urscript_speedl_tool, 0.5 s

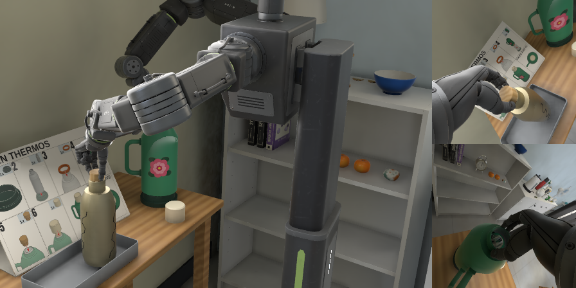R -150 561 1691, -2 100 4, 99 2 17, 45, tips 13 9 104, 20 67 105, 5 66 105, -9 36 47, -18 35 43. L -272 573 1309, 0 100 0, 59 0 -80, 30, tips 13 -17 105, 20 -59 105, 5 -59 105, -8 -35 47, -18 -35 43. Base. Camera 828, 1 35 94, 100 -4 0

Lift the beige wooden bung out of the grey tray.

speedl(in_tool([-0.003, -0.002, 0.013, 0.00, 0.00, 0.00]), a=5) # right
rq_move(160) # right
set_thumb([0.000, 0.000, 0.000]) # right
set_index([0.000, 0.000, 0.000]) # right
set_middle([0.000, 0.000, 0.000]) # right
set_ring([0.000, 0.000, 0.000]) # right
set_little([0.000, 0.000, 0.000]) # right
speedl(in_tool([0.000, 0.000, 0.000, 0.00, 0.00, 0.00]), a=5) # left
rq_move(209) # left
set_thumb([0.000, 0.000, 0.000]) # left
set_index([0.000, 0.000, 0.000]) # left
set_middle([0.000, 0.000, 0.000]) # left
set_ring([0.000, 0.000, 0.000]) # left
set_little([0.000, 0.000, 0.000]) # left
set_base([0.000, 0.000, 0.000])
